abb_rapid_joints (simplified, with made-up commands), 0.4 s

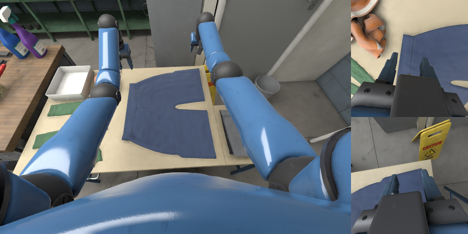R joints -3 69 29 -2 -71 3, 851 -178 974, 45 0 -89, 0 -100 0, 51. L joints 2 59 52 0 -108 -1, 732 233 967, 5 0 -100, 0 -100 0, 50. Torso joints 600. Base. Camera 96 -4 1508, 48 -3 -88, -6 -100 0
T_ROB_R: MoveAbsJ [-3.2,68.5,29.4,-1.5,-71.1,3.2], v10, fine, tool0;
T_ROB_R: g_MoveTo 51.0;
T_ROB_L: MoveAbsJ [1.6,59.2,51.8,0.2,-108.1,-1.5], v10, fine, tool0;
T_ROB_L: g_MoveTo 49.7;
Set_torso [600.4];
Set_base [0.0,0.0,0.0];

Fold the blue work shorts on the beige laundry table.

T_ROB_R: MoveAbsJ [-3.3,68.4,30.5,-1.6,-72.1,3.2], v150, fine, tool0;
T_ROB_L: MoveAbsJ [1.6,59.3,52.4,0.2,-108.7,-1.5], v150, fine, tool0;
Set_torso [553.5];
Set_base [0.1,-0.2,0.0];
